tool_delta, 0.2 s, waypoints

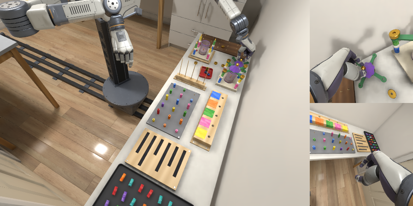R -101 507 589, 0 100 0, 38 0 -92, 17, tips 15 24 125, 15 69 126, 6 43 74, -10 40 66, -22 39 60. L 560 658 815, 0 100 -1, -94 0 34, 6, tips 15 -32 124, 16 -61 126, 6 -44 74, -10 -40 66, -21 -39 60. Base. Camera 1517, 3 81 58, 100 -4 0

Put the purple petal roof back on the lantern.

R500500500500500500501t500500500i500500500m500500500r500500500l500500499 L500500500500500500496t500499500i501504500m500500500l500500500 B500500500
